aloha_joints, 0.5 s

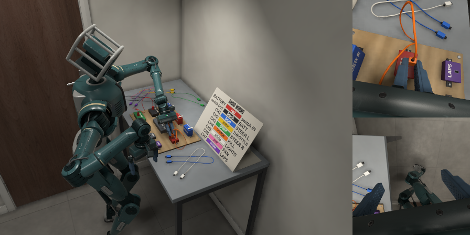R joints 113 102 -90 129 -78 111 -97, 260 -417 205, -1 1 -100, -81 -58 0, 110. L joints 91 37 -114 119 -122 27 30, 409 -11 55, 24 -65 -72, -94 -35 1, 13. Torso joints 394. Base. Camera 321 -1362 1109, 7 82 -57, 100 -9 -1
[1.588, 0.643, -1.993, 2.071, -2.137, 0.478, 0.517, 0.12, 1.980, 1.784, -1.563, 2.253, -1.363, 1.941, -1.685, 1.00, 0.394, 0.000, 0.000, 0.000]

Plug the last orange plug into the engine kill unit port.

[1.547, 0.638, -1.989, 2.052, -2.174, 0.474, 0.521, 0.00, 1.980, 1.782, -1.564, 2.251, -1.364, 1.941, -1.686, 1.00, 0.394, 0.000, 0.000, 0.000]
